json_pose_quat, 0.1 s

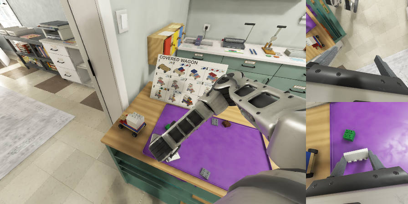R 369 -223 32, 45 -45 -77, -70 -71 0, 63. L 359 291 422, 0 0 -100, 0 100 0, 110. Base. Head -24 42. Camera 116 -34 558, 68 -30 -67, -41 -91 0
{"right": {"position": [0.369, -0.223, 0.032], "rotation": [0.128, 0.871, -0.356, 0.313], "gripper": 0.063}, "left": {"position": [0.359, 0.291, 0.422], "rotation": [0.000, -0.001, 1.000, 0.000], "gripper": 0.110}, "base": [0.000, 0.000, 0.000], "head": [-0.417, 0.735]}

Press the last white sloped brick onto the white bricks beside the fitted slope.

{"right": {"position": [0.369, -0.223, 0.034], "rotation": [0.098, 0.893, -0.366, 0.241], "gripper": 0.053}}
